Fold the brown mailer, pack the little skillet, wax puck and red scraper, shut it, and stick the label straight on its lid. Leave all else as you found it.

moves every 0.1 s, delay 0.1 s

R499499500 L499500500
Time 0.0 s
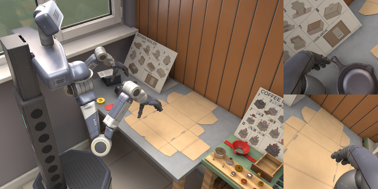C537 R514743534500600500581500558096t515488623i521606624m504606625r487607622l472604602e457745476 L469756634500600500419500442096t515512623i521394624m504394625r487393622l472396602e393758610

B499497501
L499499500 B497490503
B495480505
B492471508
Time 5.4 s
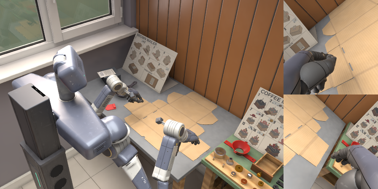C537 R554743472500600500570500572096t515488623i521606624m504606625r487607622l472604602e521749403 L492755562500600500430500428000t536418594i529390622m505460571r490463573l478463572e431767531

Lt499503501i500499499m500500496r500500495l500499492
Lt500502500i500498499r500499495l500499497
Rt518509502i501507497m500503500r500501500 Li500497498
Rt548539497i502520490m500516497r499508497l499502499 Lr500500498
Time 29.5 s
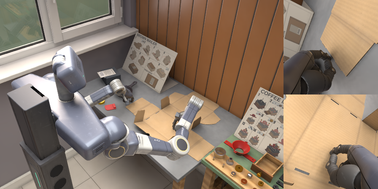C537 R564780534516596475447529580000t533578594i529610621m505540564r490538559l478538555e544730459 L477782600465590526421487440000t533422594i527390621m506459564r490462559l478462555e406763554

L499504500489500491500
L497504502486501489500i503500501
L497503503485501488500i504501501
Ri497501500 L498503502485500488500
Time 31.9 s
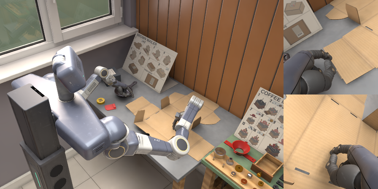C537 R564780534516596475447530580000t533578594i529610621m505540564r490538559l478538555e544730459 L476774601510597476417495445000t533422594i529390621m506459564r490462559l478462555e400763555

hold
L498510503502500502500
Ri497501500 L495522506505500504500
L495525505507500506500
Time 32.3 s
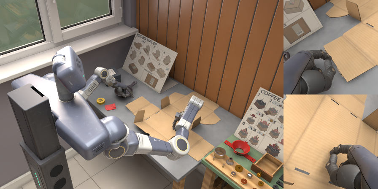C537 R564780534516596475447530580000t533578594i529610621m505540564r490538559l478538555e544730459 L475778602507598480417494445000t533422594i529390621m506459564r490462559l478462555e400764553

L498523501508500508500
L504514496
L508503493e499500499
L505495495495500495500
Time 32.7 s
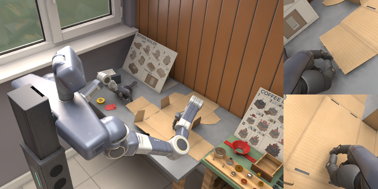C537 R564780534516596475447530580000t533578594i529610621m505540564r490538559l478538555e544730459 L475784601500599487417493444000t533422594i529390621m506459564r490462559l478462555e400766551

L501490499490500491500
L502486498492500493500
L504483496496500496500i501500501
L507482493
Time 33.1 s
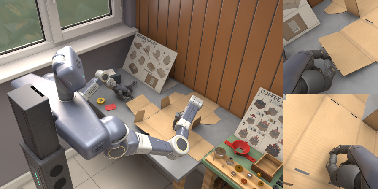C537 R564780535516596475447530580000t533578594i529610622m505540564r490538559l478538555e543730459 L477778600510597476417495444000t533422594i528390621m506459564r490462559l478462555e400765553

L509482490i501501500
L513483487i502501500
Ri498502499 L516487484
L518494481
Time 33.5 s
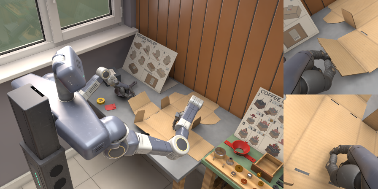C537 R564780535516596475447530580000t533578594i529610621m505540564r490538559l478538555e543730459 L482771595511597476417495444000t533422594i528390622m506459564r490462559l478462555e402763555

L519500479
L520505478
L520508478i502500500
L521506478501501501500
